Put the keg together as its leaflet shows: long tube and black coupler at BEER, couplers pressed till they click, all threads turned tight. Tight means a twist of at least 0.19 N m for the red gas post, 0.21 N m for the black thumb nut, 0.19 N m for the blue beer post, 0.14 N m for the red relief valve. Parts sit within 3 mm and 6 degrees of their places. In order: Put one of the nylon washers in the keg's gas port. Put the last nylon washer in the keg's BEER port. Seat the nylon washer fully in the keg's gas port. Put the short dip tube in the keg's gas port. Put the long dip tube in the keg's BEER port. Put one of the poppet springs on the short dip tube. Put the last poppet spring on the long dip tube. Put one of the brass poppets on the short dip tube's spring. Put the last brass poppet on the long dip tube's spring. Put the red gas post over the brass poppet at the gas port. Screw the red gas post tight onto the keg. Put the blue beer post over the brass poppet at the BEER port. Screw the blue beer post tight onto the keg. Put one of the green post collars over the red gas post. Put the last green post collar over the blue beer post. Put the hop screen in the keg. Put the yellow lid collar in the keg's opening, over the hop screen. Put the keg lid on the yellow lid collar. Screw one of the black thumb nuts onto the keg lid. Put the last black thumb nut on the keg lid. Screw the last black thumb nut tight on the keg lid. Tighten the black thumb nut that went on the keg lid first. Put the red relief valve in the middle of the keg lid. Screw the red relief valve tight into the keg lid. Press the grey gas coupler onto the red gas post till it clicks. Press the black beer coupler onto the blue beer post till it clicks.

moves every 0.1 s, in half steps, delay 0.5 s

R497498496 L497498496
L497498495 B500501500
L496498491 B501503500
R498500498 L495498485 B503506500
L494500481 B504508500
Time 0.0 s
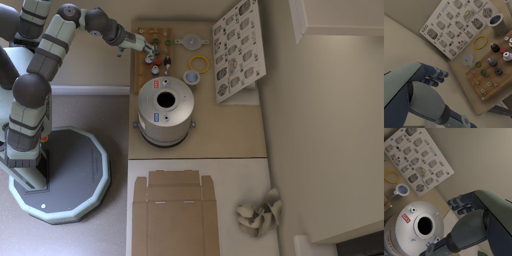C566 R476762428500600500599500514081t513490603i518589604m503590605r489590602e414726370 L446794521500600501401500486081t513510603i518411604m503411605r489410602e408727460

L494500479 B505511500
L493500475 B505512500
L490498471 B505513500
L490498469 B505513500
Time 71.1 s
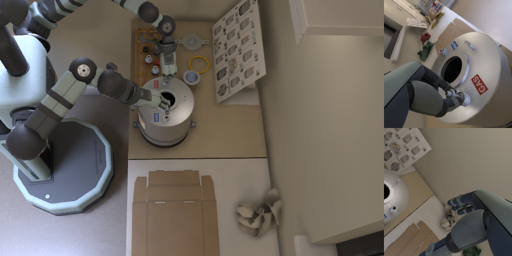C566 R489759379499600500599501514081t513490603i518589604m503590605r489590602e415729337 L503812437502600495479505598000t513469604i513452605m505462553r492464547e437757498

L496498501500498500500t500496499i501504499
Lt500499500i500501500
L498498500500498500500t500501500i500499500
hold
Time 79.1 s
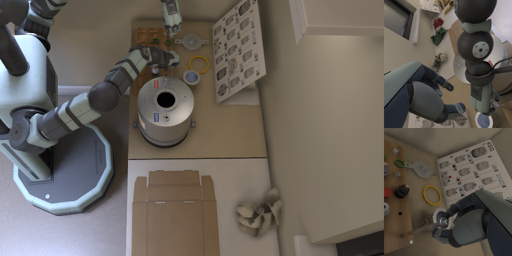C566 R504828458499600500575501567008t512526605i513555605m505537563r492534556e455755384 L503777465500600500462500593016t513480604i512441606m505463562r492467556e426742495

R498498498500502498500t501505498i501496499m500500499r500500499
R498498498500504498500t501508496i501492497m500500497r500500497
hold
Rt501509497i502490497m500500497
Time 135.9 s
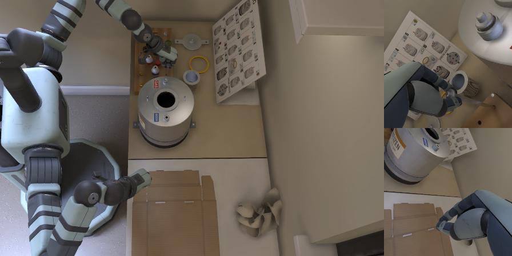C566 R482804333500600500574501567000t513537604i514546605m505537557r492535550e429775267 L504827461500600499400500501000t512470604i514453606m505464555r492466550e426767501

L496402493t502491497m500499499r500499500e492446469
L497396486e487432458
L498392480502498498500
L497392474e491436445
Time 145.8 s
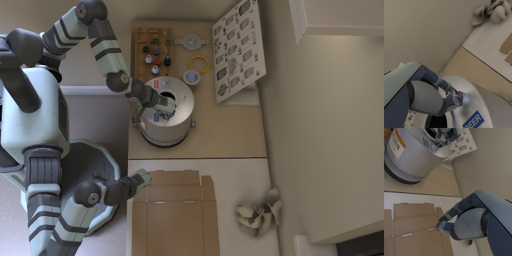C566 R482804333500600500574500567000t513537604i514546605m505537557r492535550e429774267 L504812398506600500400506496000t513470605i514453606m505462553r492464547e443738448

L498480502500498500500t500507500i499491500m500500502r500501503
L496468503t500509500i499490500m500501505r500502505
L496464501m500503505r500502505
L498466500t500503500i500497500m500501504r500501505
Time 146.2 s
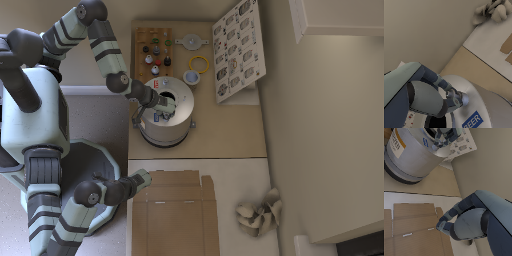C566 R482804332500600500574500567000t513537604i514546605m505537557r492535550e429774267 L504812398506600501400506495002t513471605i514452606m505462553r492464547e443738447

L498472502
L498484502m500500502
Lt500499500m500500502r500500501
L496498501r500500501
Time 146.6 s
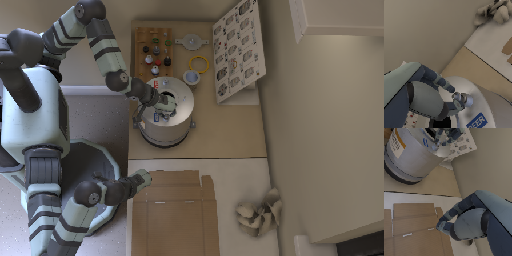C566 R483804333500600500574500567000t513537604i514546605m505537557r492535550e429774267 L504808398505600500400505494012t513478605i513444606m505462555r492465550e441737447

Lm500500502
Lm500500502
hold
L498500502m500500502
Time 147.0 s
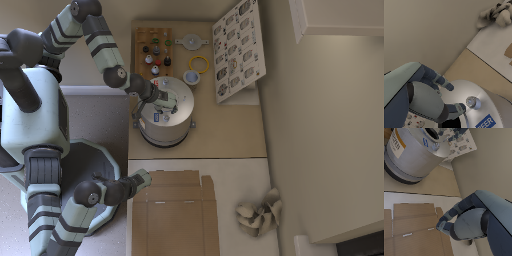C566 R482804333500600500574500567000t513537604i514546605m505537557r492535550e429774267 L504803398505600500400505494016t513481605i513441606m505464559r492466554e439735447

hold
hold
hold
hold
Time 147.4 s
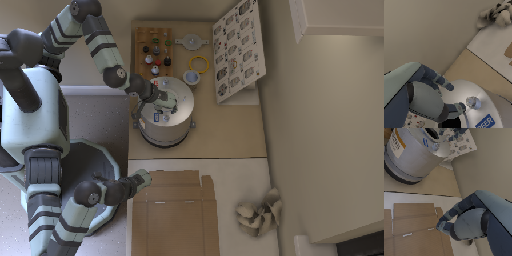C566 R482804332500600500574500567000t513537604i514546605m505537557r492535550e429774267 L504802398505600500400505494015t513480605i513441606m505464561r492466555e439735447

hold
Lt500501500i500499500
Lt500506501i499493501
Lt500516501i499483501
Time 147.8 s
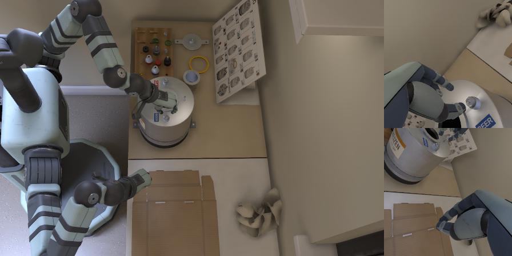C566 R482804333500600500574500567000t513537604i514546605m505537557r492535550e429774267 L504803398505600500400505494015t513480605i513441606m505464563r492466555e439735447

Lt500525500i500475499
Lt500525498i500477497
hold
hold
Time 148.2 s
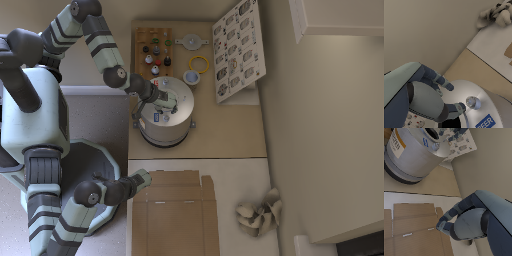C566 R482804332500600500574500567000t513537604i514546605m505537557r492535550e429774267 L504803398505600500400505494015t513480605i513441606m505464563r492466555e439735447

hold
hold
hold
hold
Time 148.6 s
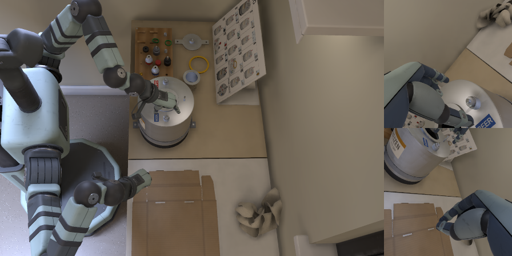C566 R482804332500600500574500567000t513537604i514546605m505537557r492535550e429774267 L504803398505600500400505494050t513503605i512417606m505464563r492466555e439735447

L497496527t500494501i500501500
L497496554t500492500i500504501
L496496580t500489496i500507501
L496500597500500502500t500489490i500510496
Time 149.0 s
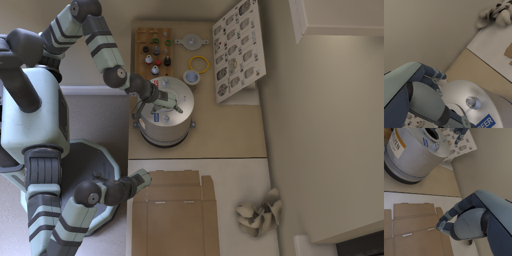C566 R482804332500600500574500567000t513537604i514546605m505537557r492535550e429774267 L504803398505600500400505494061t513510603i512411604m505464563r492466555e439735447

L495504603500502502500t500489488i500511492e479518588
L495510603t500490490i500510488
L495518603t501490494i501509490
L496524601498500500500t501490497i501509494
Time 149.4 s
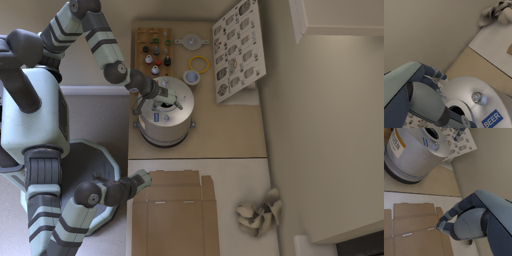C566 R483804332500600500574500567000t513537604i514546605m505537557r492535550e429774267 L504802403506600500400506494055t513506604i512413604m505464563r492466555e437735452

L496532599498500502500t500494499i501510498
L496538597t500497500i500505500
L497542595i500505500
L496546591500502500500i500504500e476554562
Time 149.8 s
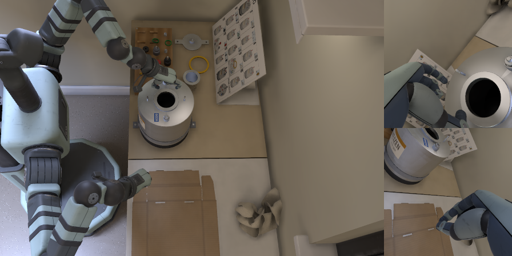C566 R482804333500600500574500567000t513537604i514546605m505537557r492535550e429775267 L504804428505600500400505494031t513490592i513429595m505464563r492466555e431739475

L496548591
L498550590t500497500i500502500
L498552588500500502500t500499500i500502500m500500499
L498552588t501496499i501504498m500500498r500500498
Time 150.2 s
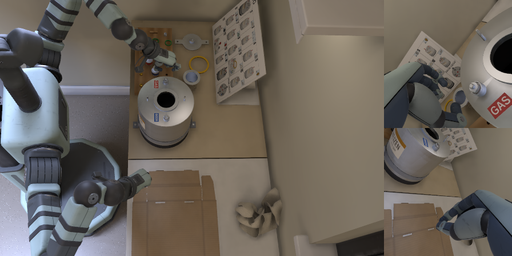C566 R482804333500600500574500567000t513537604i514546605m505537557r492535550e429775266 L503812450503600500400503494019t513483590i514438592m505464563r492466555e424748490

L498550588t500499500i500501500m500499500r500500501
L498550588498502500500t500499500i500501500r500500501
L498550588i499498501m500500501r500500501
L498552590
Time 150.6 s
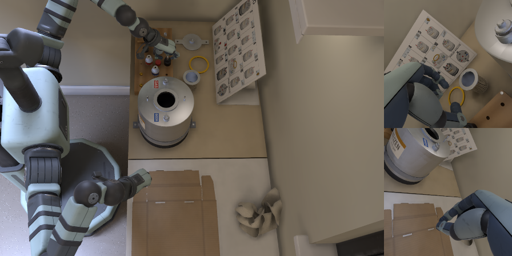C566 R482804333500600500574500567000t513537604i514546605m505537557r492535550e429775266 L503823470503600500400503495016t514481590i514442592m505464563r492466555e418760502

L498552590i500499500
L500552588500500500500
L500552588
L499550586
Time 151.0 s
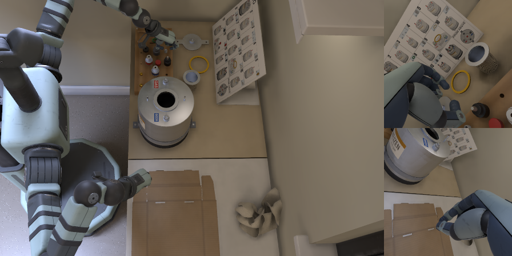C566 R482804333500600500574500567000t513537604i514546605m505537557r492535550e429775266 L502834487501600500400501495014t514479590i514444591m505463562r492466556e414767507

L498550580500500500500
L498548568
L499542543
L498534519500500500500
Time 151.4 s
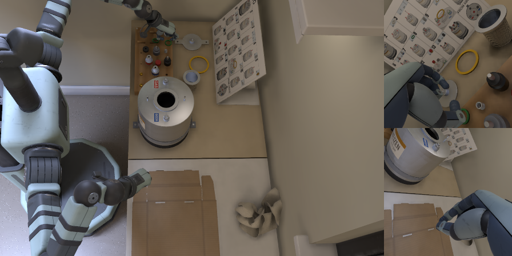C566 R482804333500600500574500567000t513537604i514546605m505537557r492535550e429775267 L502847509501600500400501496014t514479590i514443591m505464562r492466556e411776510

L499518506
L498504500
hold
hold
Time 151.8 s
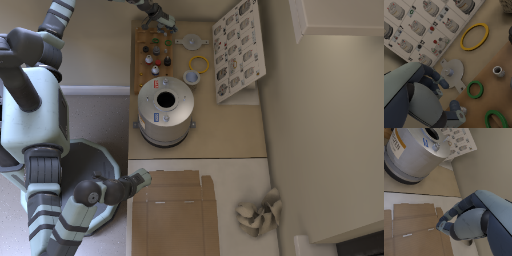C566 R482804333500600500574500567000t513537604i514546605m505537557r492535550e429775267 L501857525500600500400500496014t514479590i514443591m505464562r492466556e414780510

hold
hold
hold
L499496496e500508502
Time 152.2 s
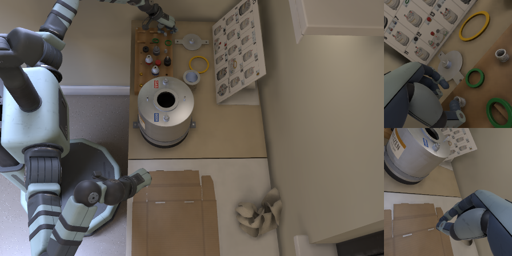C566 R482804333500600500574501567000t513537604i514546605m505537557r492535550e429775267 L501862528500600500400500496014t514479590i514443591m505464562r492466556e416782510

Le500508502
L498500498
L500498498
hold
L498500498
L494508501
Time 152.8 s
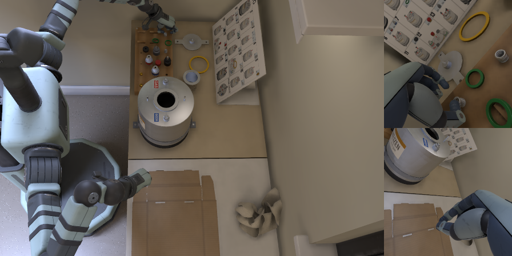C566 R482804333500600500574500567000t513537604i514546605m505537557r492535550e429774266 L501862527500600500400500496014t514479590i514443591m505464562r492466556e415783511

L489516504
L489518504
L493516504
L496512501
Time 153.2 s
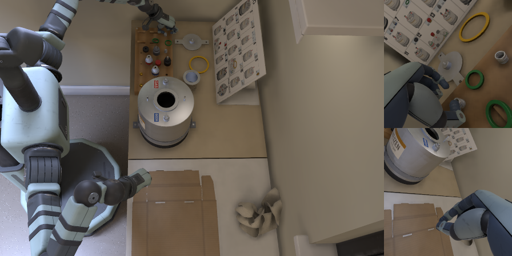C566 R482804333500600500574501567000t513537604i514546605m505537557r492535550e429774266 L501862527500600500400500496014t514479590i514443591m505464562r492466556e416783511

L498510498
hold
hold
hold
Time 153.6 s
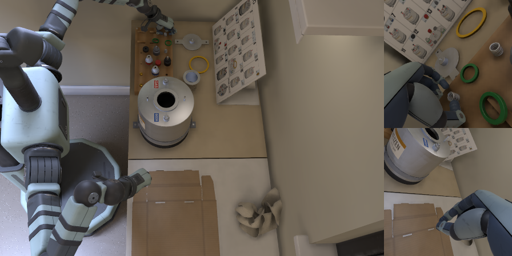C566 R482804333500600500574501567000t513537604i514546605m505537557r492535550e429774266 L499866528500600500400500496014t514479590i514443591m505464562r492466556e415784511

Lt500497500i500503500
L498498498502502500500t501495500i501505500
hold
L498498500500502500500i501505500
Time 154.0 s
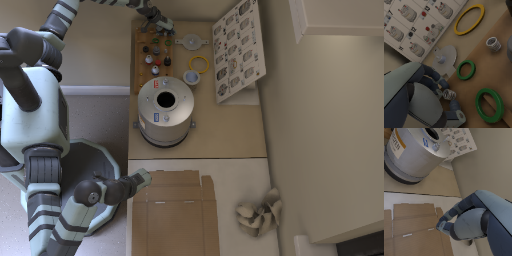C566 R482804333500600500574501567000t513537604i514546605m505537557r492535550e429774266 L499867528500600500400500496014t514479590i514443591m505464562r492466556e416785511

Lt500498500i500505500
L498498498500502500500i500505500
Lt500498500i500505500
L500498498500502500500t500500499i500501499
L500498498500504500500t500498498i500502498m500500498r500500498
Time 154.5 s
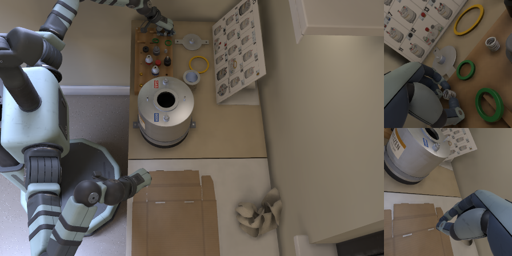C566 R482804333500600500574501567000t513537604i514546605m505537557r492535550e429774266 L499867528500600501400500497007t515475590i515447591m505464562r492466556e416785511

Lm500500497
Lt501496499i501503499r500500497
L498498500m500500497
Lm500500497r500500498
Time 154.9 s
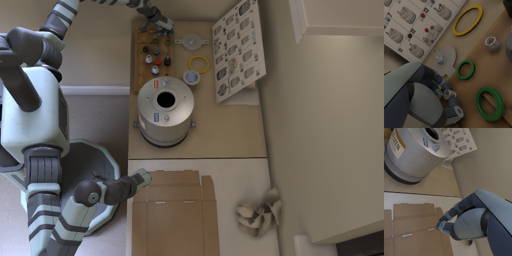C566 R482804333500600500574501567000t513537604i514546605m505537557r492535550e429774266 L499867528500600500400500499004t515474591i515451592m505464562r492466556e416785511

Li500503499r500500498
L498496498m500500498
L498486498
L497474496m500499499r500499499
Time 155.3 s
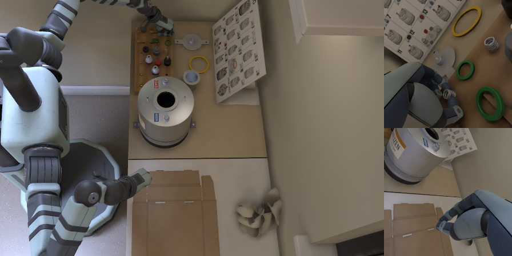C566 R482804333500600500574501567000t513537604i514546605m505537557r492535550e429774266 L499867528500600500400500500004t515473590i516451591m505464560r492466553e416785511

L497464486
L497460474
L499456457
L500456441
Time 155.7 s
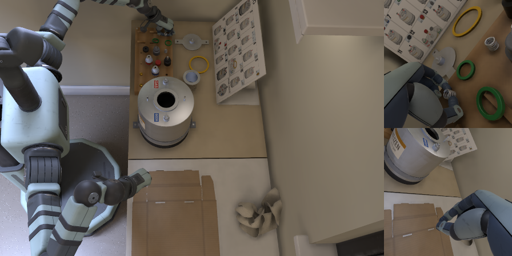C566 R482804333500600500574501567000t513537604i514546605m505537557r492535550e429774266 L499866528500600500400500500004t515473590i515451592m505464556r492466551e416784511

L499452427
L499448418
L500446412500498500500
L499444408
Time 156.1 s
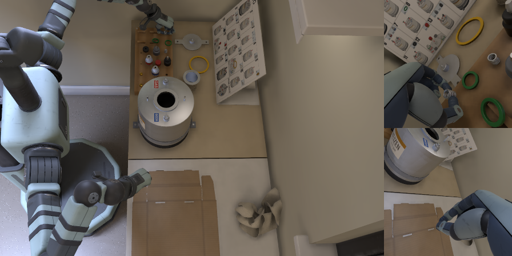C566 R482804333500600500574501567000t513537604i514546605m505537557r492535550e429774266 L499859524500600500400500500004t515473590i515451592m505463556r492465550e413782511

L499442406
L499444408500498502500
L501444408e530460475
L501444408
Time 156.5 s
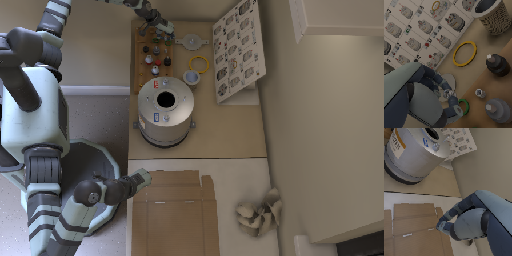C566 R482804333500600500574501567000t513537604i514546605m505537557r492535550e429774266 L500849508500600500400500500004t515473590i515451592m505463556r492465550e410777511

L499444408500498500500
L499444408
L499446408
L499446408
